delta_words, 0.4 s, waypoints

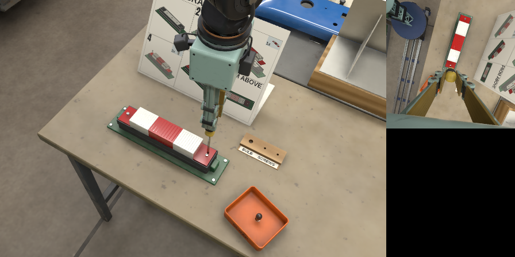R 64 647 467, 0 100 0, 36 0 93, 31. Camera 890, 2 83 55, 100 -3 0

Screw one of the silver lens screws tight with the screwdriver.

R left 1 away 1 ccw 38 close 8
